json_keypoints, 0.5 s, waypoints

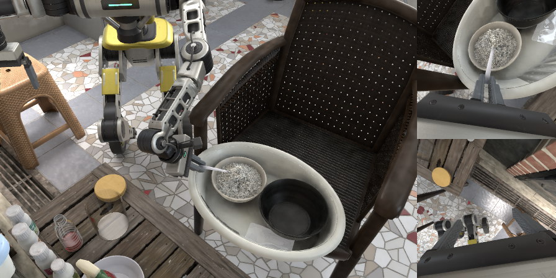R 360 -297 750, 0 0 -100, 0 -100 0, 110. L 539 223 551, -22 58 -79, 88 -23 -42, 10. Camera 1178 200 1311, -70 5 -71, 8 100 0
{"right": {"points": [360.4, -297.3, 869.5, 360.4, -232.3, 749.5, 360.4, -362.3, 749.5]}, "left": {"points": [565.9, 153.7, 645.3, 552.2, 219.5, 544.8, 525.7, 226.3, 557.4]}}

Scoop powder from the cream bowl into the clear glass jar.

{"left": {"points": [533.5, 107.7, 699.3, 538.1, 173.3, 598.4, 520.6, 180.8, 604.4]}}
